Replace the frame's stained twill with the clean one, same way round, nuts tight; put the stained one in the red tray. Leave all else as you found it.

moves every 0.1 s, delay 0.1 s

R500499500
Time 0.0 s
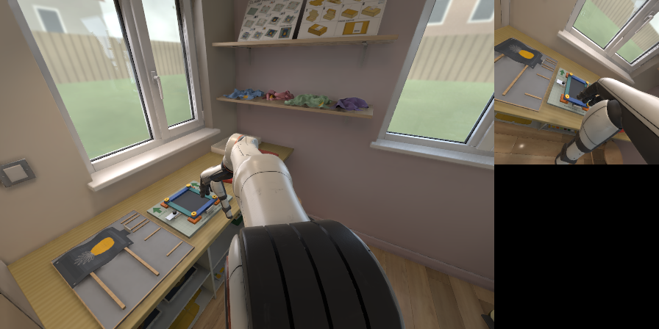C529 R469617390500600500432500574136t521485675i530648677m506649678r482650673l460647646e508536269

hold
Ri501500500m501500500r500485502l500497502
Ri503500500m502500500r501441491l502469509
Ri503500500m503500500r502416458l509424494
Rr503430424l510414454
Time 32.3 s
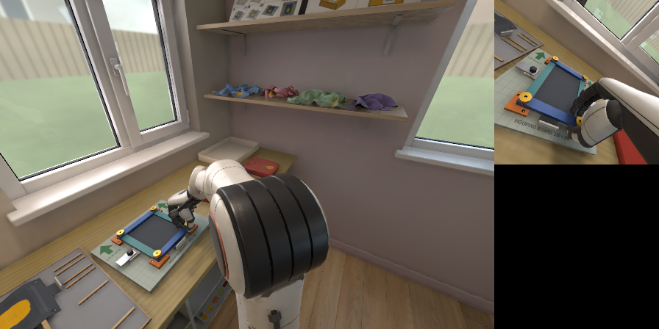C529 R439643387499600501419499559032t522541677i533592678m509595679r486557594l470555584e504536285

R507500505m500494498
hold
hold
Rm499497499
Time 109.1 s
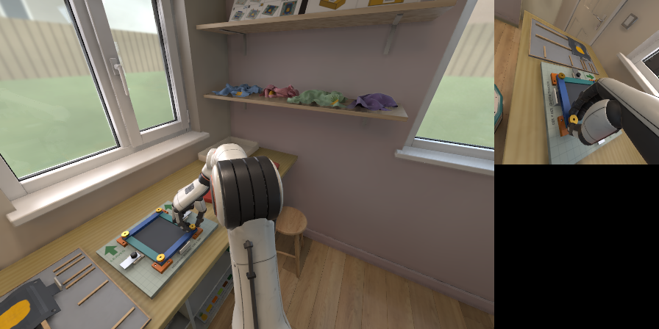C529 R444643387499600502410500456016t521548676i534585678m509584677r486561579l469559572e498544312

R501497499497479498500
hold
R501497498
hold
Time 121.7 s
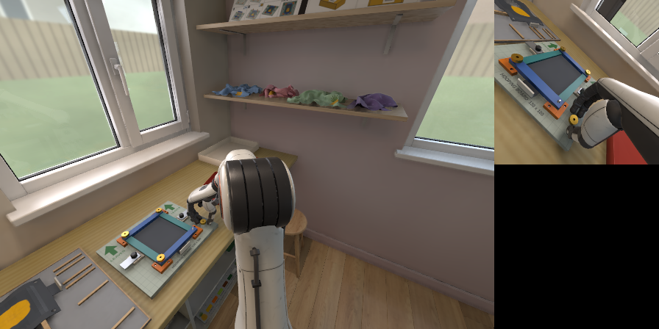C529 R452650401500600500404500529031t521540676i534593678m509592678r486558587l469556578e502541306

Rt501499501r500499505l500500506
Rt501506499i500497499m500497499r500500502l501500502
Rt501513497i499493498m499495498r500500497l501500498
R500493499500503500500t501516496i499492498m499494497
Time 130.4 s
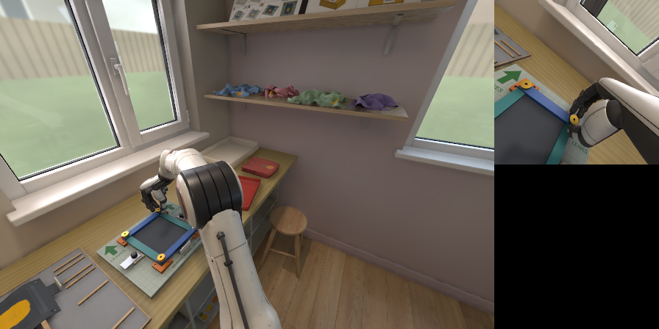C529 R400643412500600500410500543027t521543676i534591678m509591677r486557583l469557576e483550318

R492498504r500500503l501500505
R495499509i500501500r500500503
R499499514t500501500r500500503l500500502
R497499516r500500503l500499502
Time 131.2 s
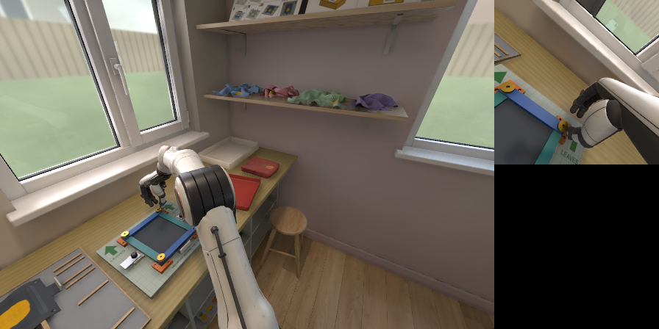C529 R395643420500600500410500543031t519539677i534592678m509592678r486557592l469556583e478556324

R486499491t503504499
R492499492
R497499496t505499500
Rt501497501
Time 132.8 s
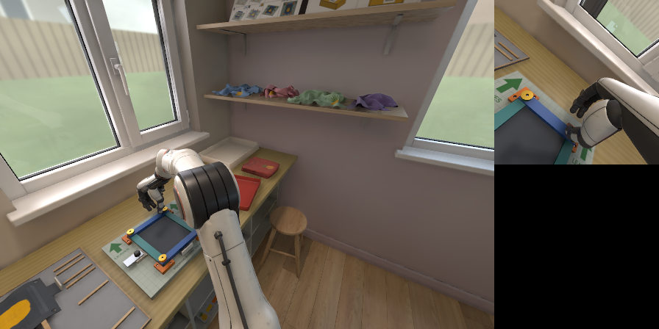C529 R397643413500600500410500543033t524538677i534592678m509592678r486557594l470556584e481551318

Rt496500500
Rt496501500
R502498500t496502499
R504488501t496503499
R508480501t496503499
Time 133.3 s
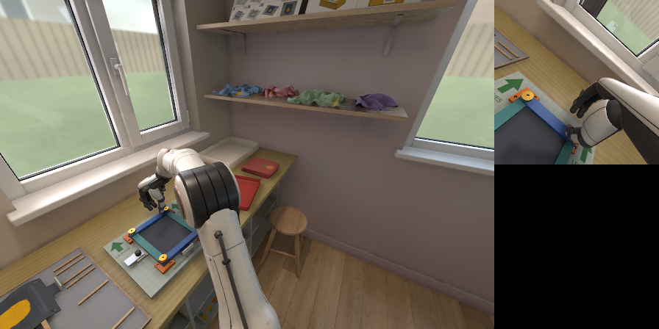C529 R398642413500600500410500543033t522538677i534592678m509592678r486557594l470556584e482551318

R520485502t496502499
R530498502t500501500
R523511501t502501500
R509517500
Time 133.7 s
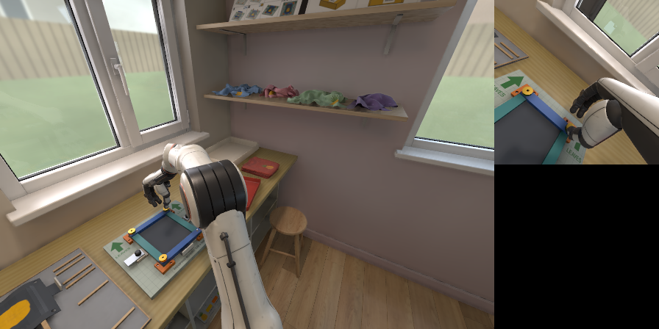C529 R405638414500600500410500543030t519540676i534592678m509592678r486557594l470556584e485548316

R501512499
R500504499t501500500
R500498499
hold
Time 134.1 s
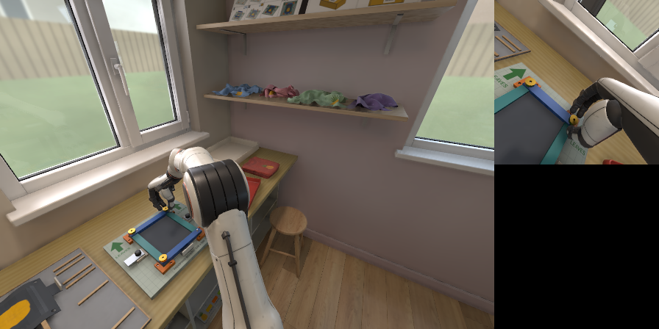C529 R407643414500600500410500543030t521541677i534592678m509592678r486557594l470556584e486549317

hold
R500498499
R500497499500501500500
R501498499500506500500
R501499499500510500500
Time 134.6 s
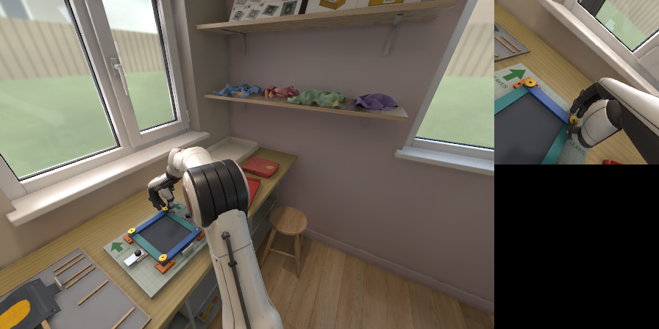C529 R407643414500600500411500545030t521541677i534592678m509592678r486557594l470556584e486549317

R500500499500507500500
R500502499
hold
hold
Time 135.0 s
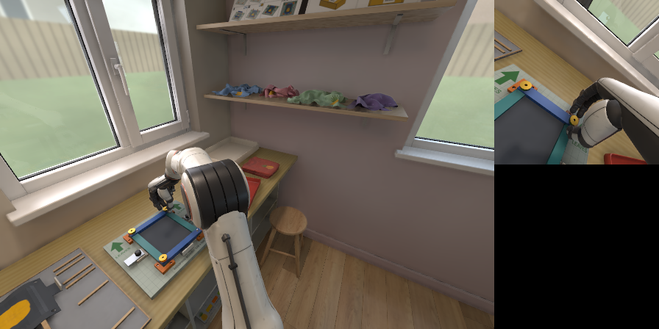C529 R407644414500600500415500552030t521541677i534592678m509592678r486557594l470556584e486548315

hold
Rt500505500i500495500m500495500
Rt500511500i500490500
Rm500495500
Rt500501500i500495500m500495500
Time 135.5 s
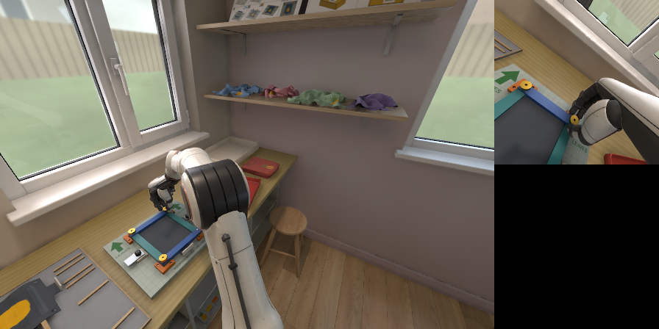C529 R407643414500600500415500552019t521546677i534585678m509588678r486557594l470556584e486548315

Rt501505498i499498499m500497498
Rt502515495i498494497m500493496r500500497l500500497
Rt503526491i498490496m499489495r500500496l501500496
Rt503528490i498488496m499488495r500500496
Rr500500496l501501496
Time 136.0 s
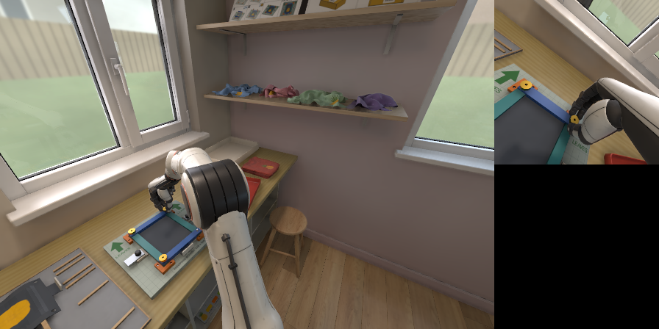C529 R407644414500600500415500552016t522548676i534584677m509586677r486557591l470556582e486548315

Rt502526491r500500496
Rt502525491r500501496l501501497
Rr500501496l500501497
hold
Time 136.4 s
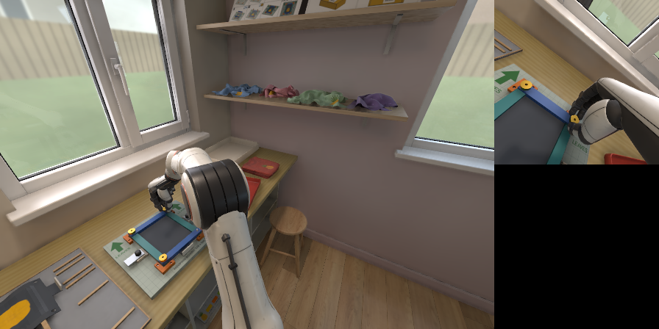C529 R407644414500600500415500552015t522549676i534584678m508586677r486558586l470557577e486548315

Rr499501496l500501497
R499499500
R494499499r499501497l500501497
R490499499
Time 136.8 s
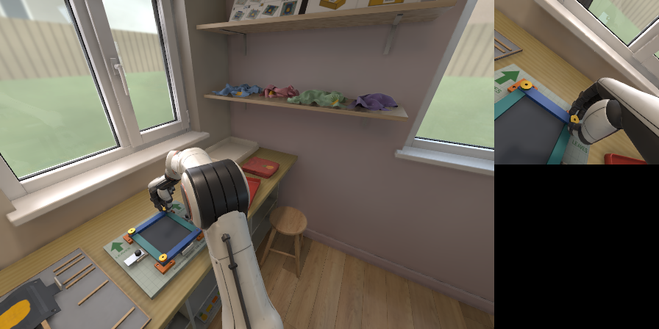C529 R407644414500600500415500552015t522549676i534584678m508586677r486559582l470558574e486548315

R488499499r500502498l500501499
R489499499
R489499498
R493499499
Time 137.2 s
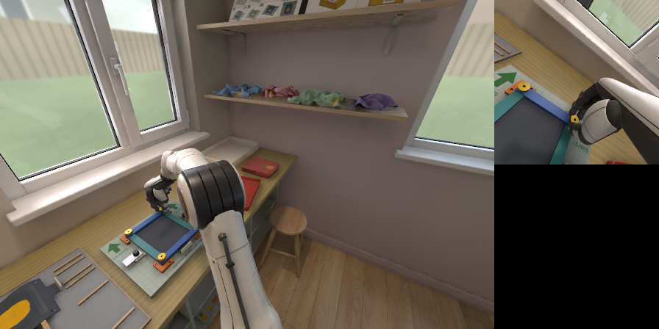C529 R402644413500600500415500552015t521548676i534584678m508586677r486560580l469559572e483549317

R499499499
R503499499
hold
hold
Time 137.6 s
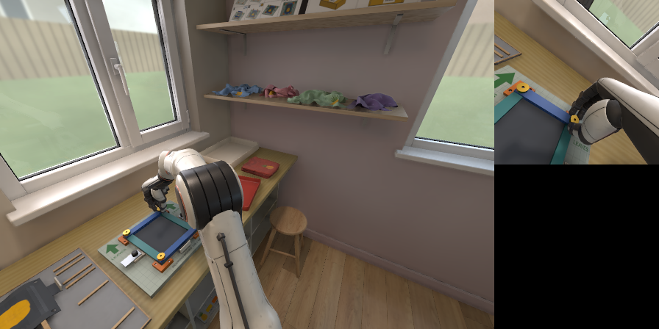C529 R401644413500600500415500552015t521549676i534584678m508586677r486560580l469559572e483549316

R501499500
hold
Rt501513496i499494498m500494498
Rt500501500i500499500m500499500
Rt500499500i500501500m500501500
R501499499t500499500i500502500m500502500
Rt500499500i500502500m500502500
Rt500498500i500502500m500503500
Rt500495500i500505500m500505500r500500504l501498503
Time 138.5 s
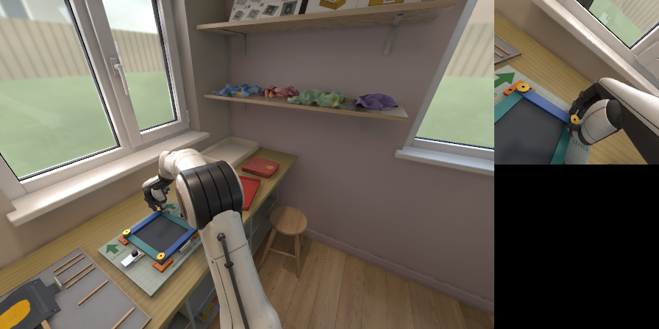C529 R401644413500600500415500552021t521546676i534587678m508589678r486560580l469559572e483549317

Rr500498505l501496505
Rm500502500r500496506l501497508
Rr500498508
Ri499501500l501500505
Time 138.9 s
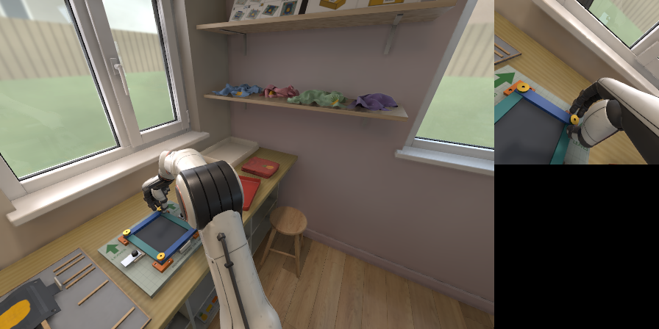C529 R401644413500600500415500552029t521541676i534591678m508593678r486557586l470556579e483549317

Rr500501505
R501494500r500500503l500500503
R501487500r500500503l500500502
R495485503
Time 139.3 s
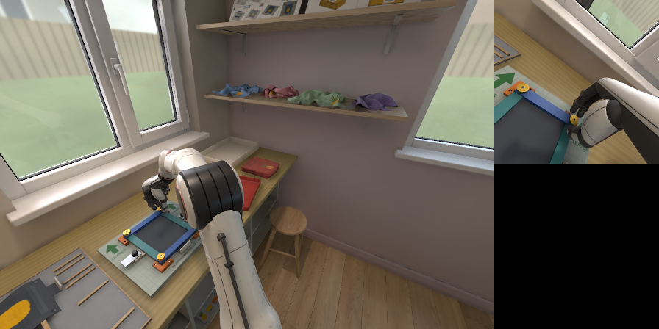C529 R401641413500600500415500552030t521541676i533592678m508593678r486557593l469556584e483549316

R485491508
R484499509m501500500
R492503505
R499502500
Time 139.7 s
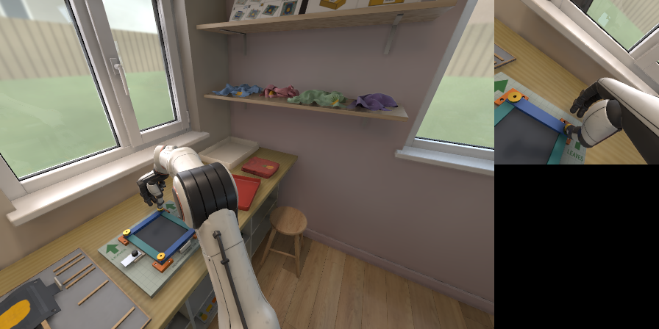C529 R396640417501600499415501552030t521541676i533592678m509593678r486557594l470556584e480552319

R501500499
hold
Rt500499500
hold
hold
hold
R501500500t500499501
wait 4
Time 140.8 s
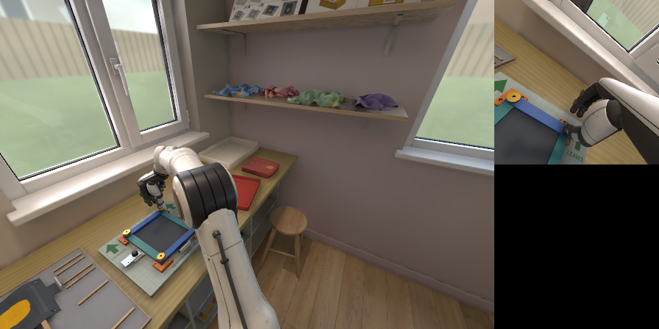C529 R396640417500600500415500552030t522541677i533592678m509593678r486557594l470556584e480552319

R503501502t500498500
R504501505
R503501508
R501501508t498499500
R497501507
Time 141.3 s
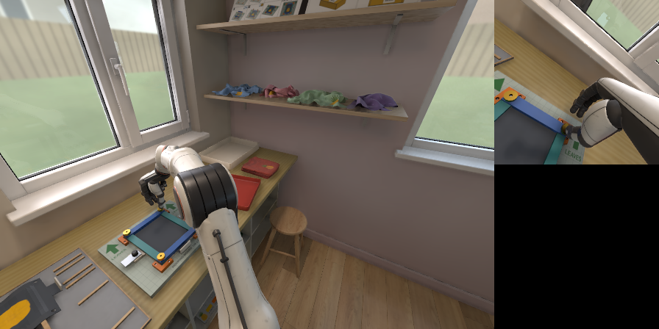C529 R397640419500600499415501552032t523539677i533592678m509593678r486557594l470556584e480553321

R495501505t497501500
R493501502
R492501499t498503499
R493501495
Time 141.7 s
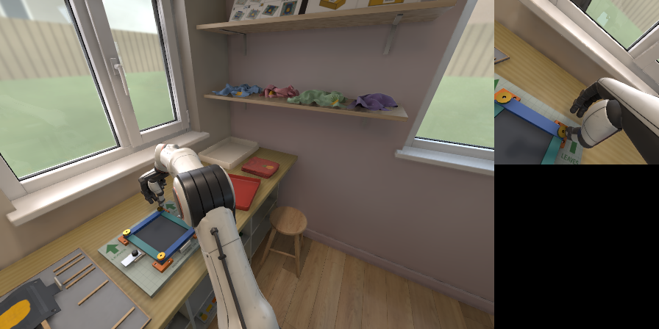C529 R394640421501600499415501552034t520537677i533592678m509593678r486557594l470556584e478555323

R494501493501500501500t500505499
R498500491
R501500491t503505499
R504500492
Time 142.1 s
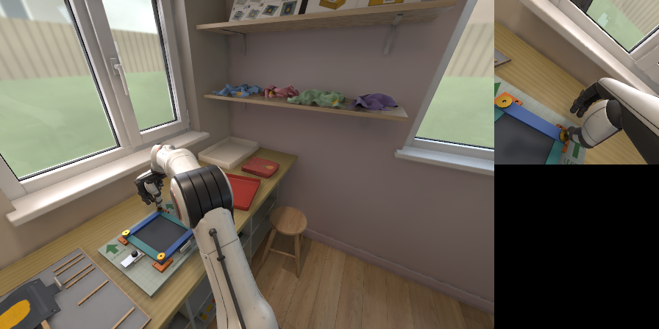C529 R392640419500600500415500552031t518541676i533592678m509593678r486557594l470556584e478554321

R506500494t503501500
R508500497t503499501
R509500500t502498501
R508499503t501496501
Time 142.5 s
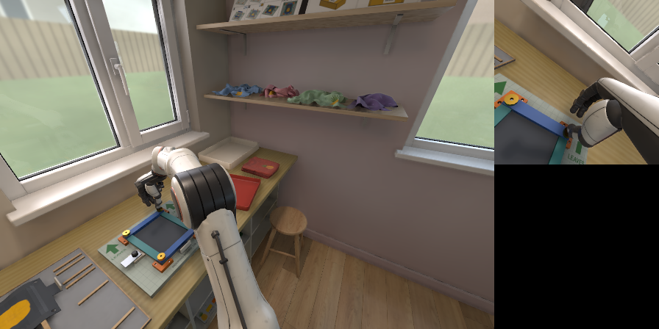C529 R394640416500600500415500552026t522545675i533592678m509593678r486557594l470556584e480552319

R506500506t500495501
R503500508t499495501
R500500508t498496501
R497500506t498497501
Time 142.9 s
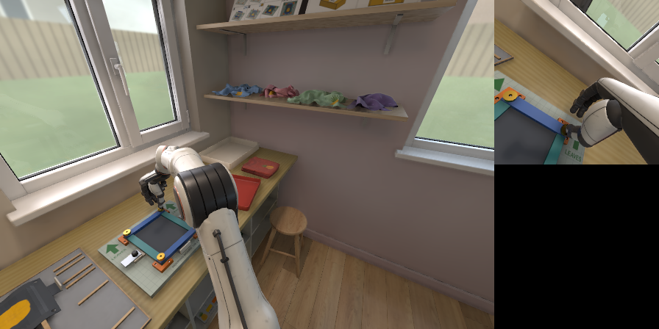C529 R397640419500600500415500552031t524541677i533592678m509593678r486557594l470556584e480553321

R495500505t497499500
R493500502t497500500
R492500499t497502499
R493500496
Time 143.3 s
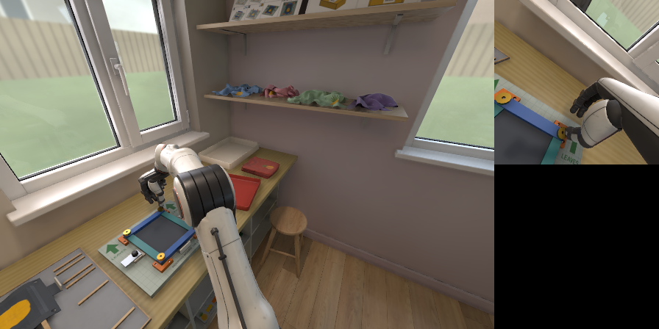C529 R395640421500600500415500552034t522537677i533592678m509593678r486557594l470556584e479554323

R495500493t500504499
R498500491
R500500491t502503500
R504500492
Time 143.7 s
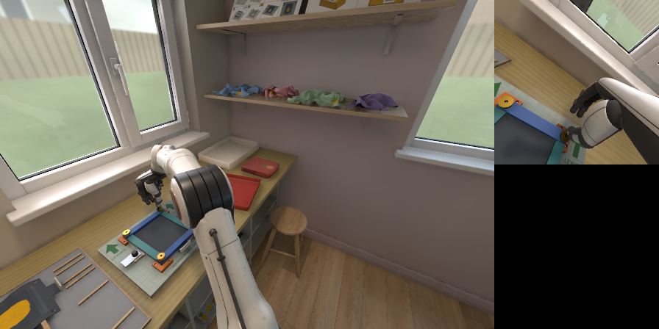C529 R392640418500600500415500552030t519541676i533592678m509593678r486557594l470556584e479553321

R507499494t503500500
R508499498t503498501
R508499501
Rt501498501
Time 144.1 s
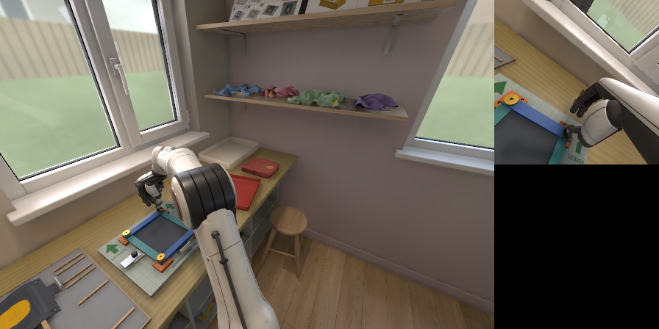C529 R395640417500600500415500552029t522543676i533592678m509593678r486557594l470556584e480552319

hold
Rt500498500
Rt500498500
R502499498t499497500
R511498493
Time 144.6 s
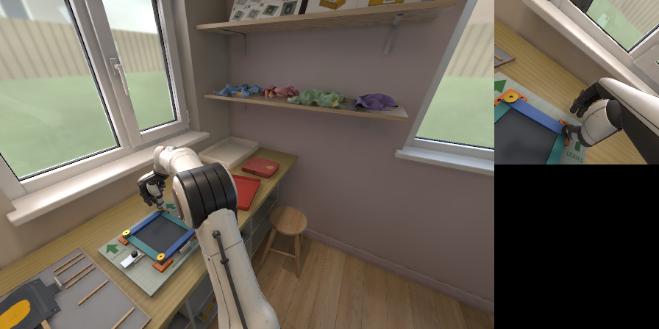C529 R396640417500600500415500552030t522542677i533592678m509593678r486557594l470556584e480552319

R518498488
R514502490
R505507496t500501500
R500509500
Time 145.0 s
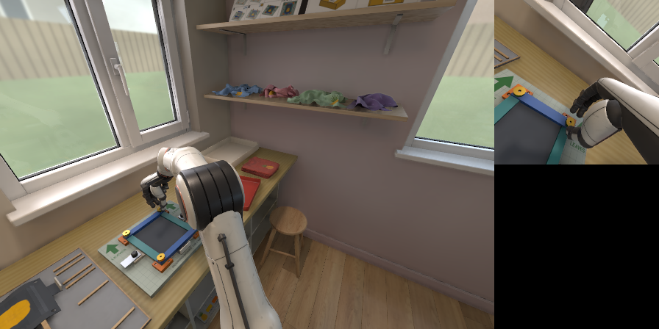C529 R401641413499600501415499552032t522539677i533592678m509593678r486557594l470556584e483549316

R500506500499502500500
R501502499500509500500
R501500499500517500500
R500498498500520500500
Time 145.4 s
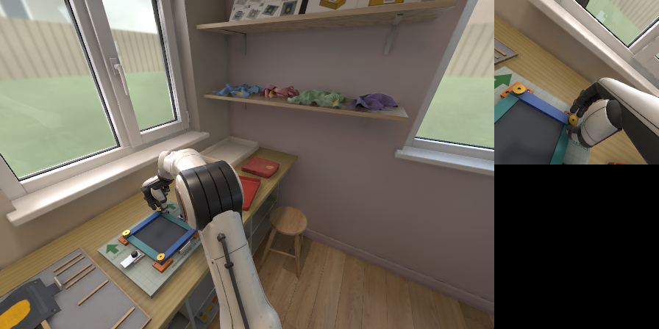C529 R401644414500600500420500560031t522540677i533592678m509593678r486557594l470556584e483548314

R500498499501521499500
R500499499501521499500
R499498499501520500500
R499498499501521500500
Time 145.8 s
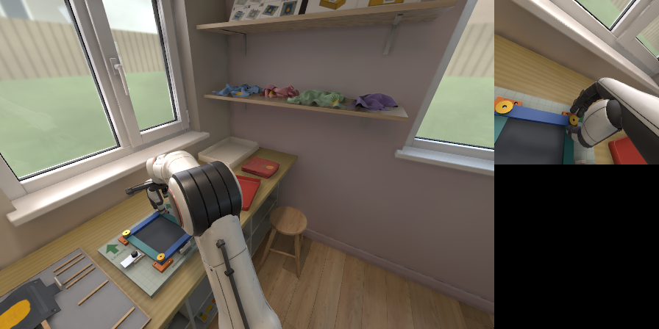C529 R401644413500600499440500580031t522541677i533592678m509593678r486557594l470556584e482547311

R500498499501521499500
R500499499500521499500
R500499500500524499500
R500499500501530499500
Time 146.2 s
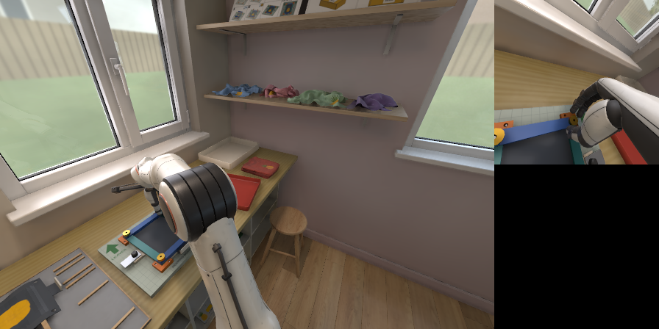C529 R401643413499600499473501596031t522541677i533592678m509593678r486557594l470556584e478547309

R500498500501534499500
R500499500501538498500
R500499500500540498500
R500499500500540498500
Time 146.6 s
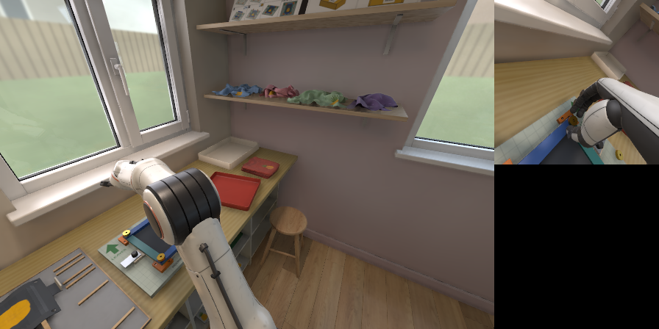C529 R401643414499600500526500597031t522541677i533592678m509593678r486557594l470556584e468553312

R501499500500538499500
R500500499500537499500
R501500499500532498500
R501501499499519499500
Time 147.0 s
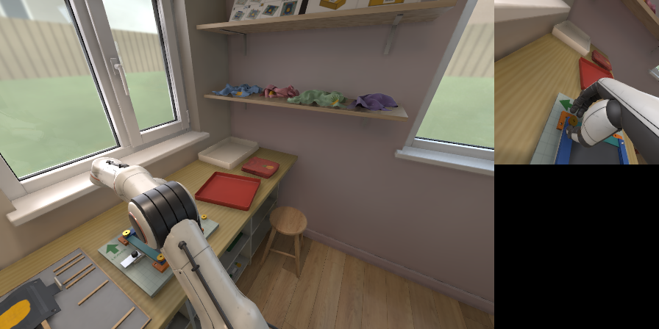C529 R401643414499600501574500567031t522541677i533592678m509593678r486557594l470556584e456567321

hold
hold
hold
Rt499503500i500497500m500496500
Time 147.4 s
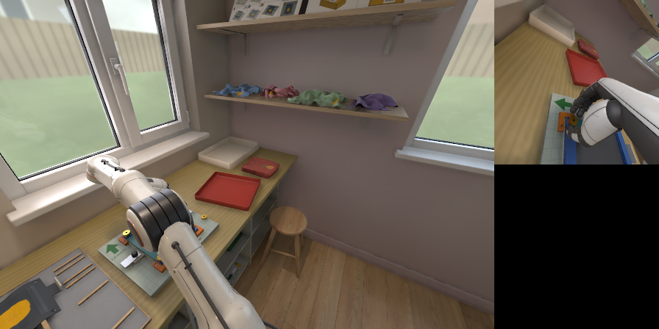C529 R401643413500600500581500559031t522541677i533592678m509593678r486557594l470556584e455569322

Rt499505500i500495500m500495500
Rt500505500m500495500
Rt500505500i500495500m500495500
Rt500499500i500495500m500495500
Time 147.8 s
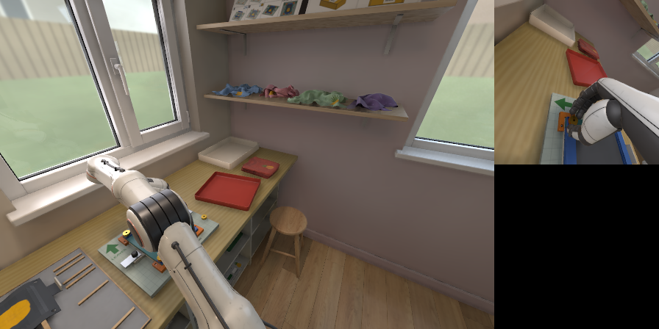C529 R401643413500600500581500559022t521544677i533588678m509587678r486557594l470556584e455570322

R501499500t500502500i500499500m500499500
Rt501509497i500498498m499497498r500500498l501500498
Rt502517495i499496498m499495497r500500496l501500496
Rt502520494i499493498m499493497r500500496
Rt501517495i499492498m500493497r500500496l501501496
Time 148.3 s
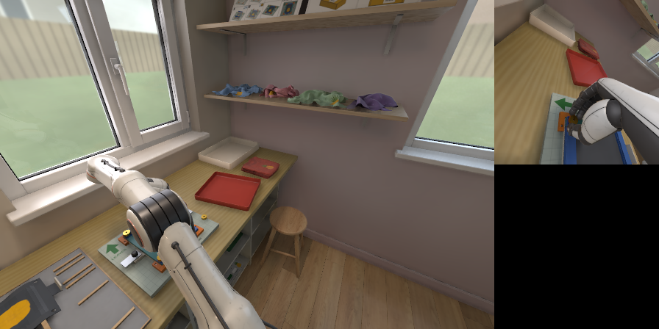C529 R401643413500600500581500559017t522547676i534586677m509585678r486557592l470556582e455570322

R501499500500497500500i499491497m500492496r500500496l501501496
R501499500500484500500r500500496
R501499500500471500500m500492497r499501496l500501497
R501498499500464501500t501517495r499501496l500501497
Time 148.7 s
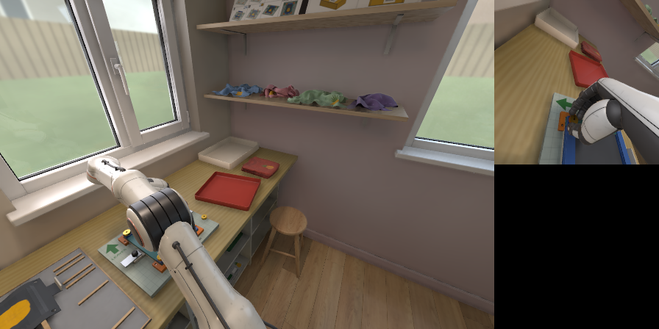C529 R401643414501600500570500572016t522548676i534585677m509585677r486557586l470557577e460563318

R501498499500462501500
R501498499501460501500r500501496l500501497
R501498498501460501500
R501499498500462502500
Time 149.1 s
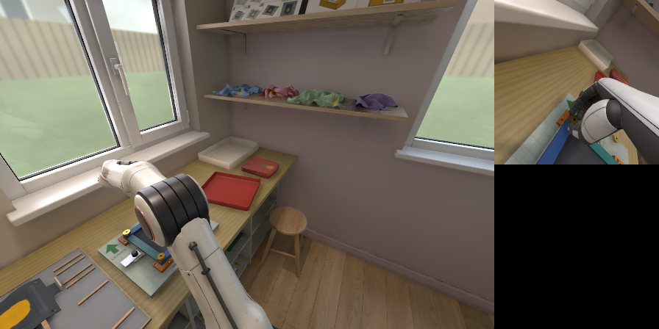C529 R401643414501600500518500598016t522548676i534585677m509585677r486558581l469558574e472551311

R501499499500464502500r500502499l500501499
R502498500501469502500
R502498500501475502500
R501499500500478501500r499502499
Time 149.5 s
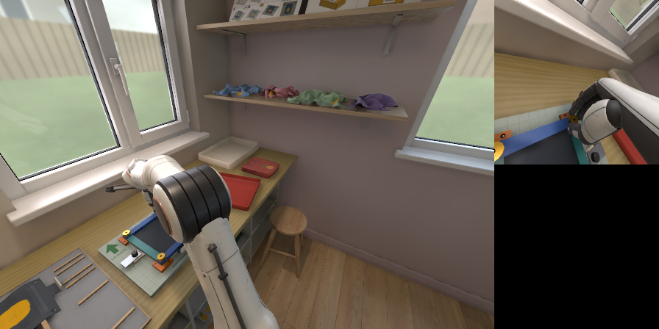C529 R401643413501600500468500595016t522548676i534585677m509585677r486560580l469560572e480547309

R501499500500479501500
R501499500500479501500
R502499500500479501500
R502499501499479501500
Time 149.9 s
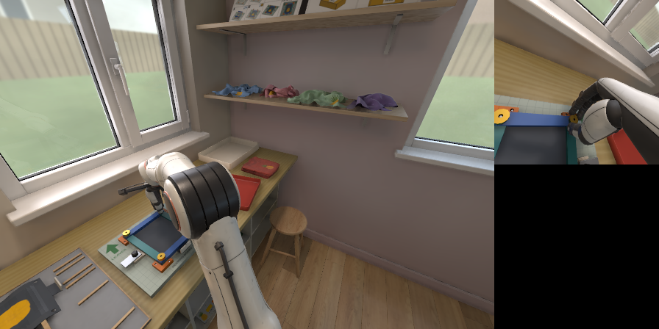C529 R401643413501600500443500582016t522548676i534585677m509585677r486561579l469560572e482546311

R502499501499479501500
R501499500500479501500
R500499500500478501500
R500499500499475501500
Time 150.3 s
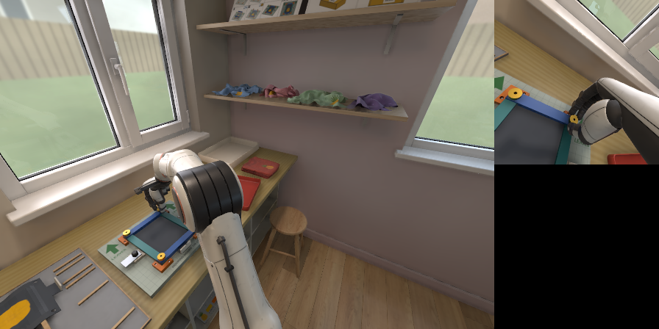C529 R401643413501600501417500556016t522548676i534585677m509585677r486561579l469560572e483549316

R501499500499472501500
R501499500499470501500
R500499499499467501500
R500499499498463501500
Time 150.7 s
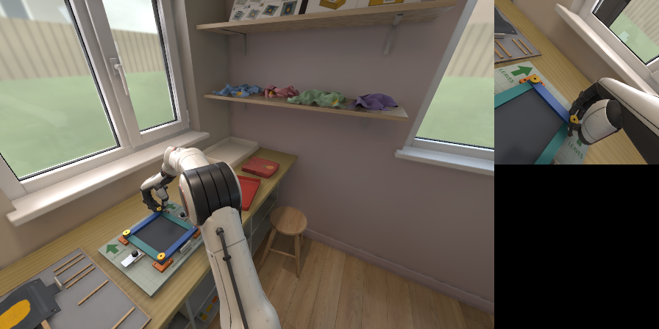C529 R401643413501600501401501517016t522548676i534585677m509585678r485561579l469560572e481556326

R500499500498462501500
R501500500498467500500
R501499499499472500500
R501499499499473500500
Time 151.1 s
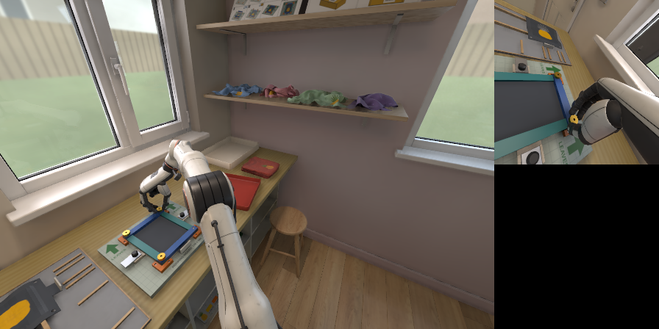C529 R401643413500600501406500465016t522548676i534585677m509585678r485561579l469560572e476571339

R501500499498476500500
R500500498498487500500
R500500498499496499500
hold
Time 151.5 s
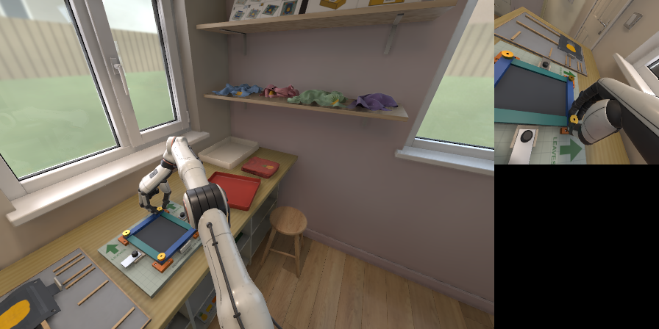C529 R401643413499600500419500441016t522548676i534585677m509585678r485561579l469560572e472582345

hold
Rt500512497i498494499m500494498
Rt500503499i500498499m500498499
Rt500499500i500501500m500501500
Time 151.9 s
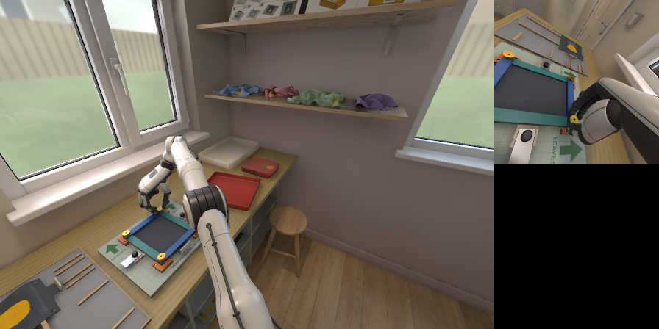C529 R401643413500600500419500441017t521547676i534585678m509585678r485561579l469560572e472583346

Rt500499500i500502500m500502500
Rt500499500i500502500m500502500
Rt500498500i500503500m500503500
R501499499t500496500i500504500m500504500
Ri500502500
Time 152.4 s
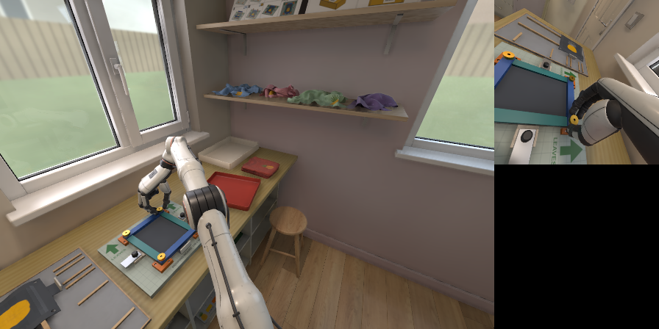C529 R401643413500600500419500441023t521544677i534588677m509588678r485561579l469560572e472583346

Ri500501500m500503500r500499502l500499502
Ri500501500r500497509l501497507
Rr500498506l500498504
Rr501496506l501498507
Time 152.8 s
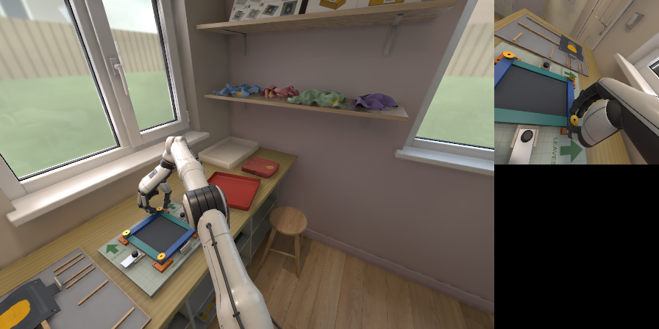C529 R401643413500600500419500441028t521541677i534590677m509592678r486559585l469557577e472583346

R501499499500502500500i500501500r500497505l500500504
R501499499500512500500
R500498500500521500500r500500503l501500502
R501498500501525501500i500501501r500501502l501500502
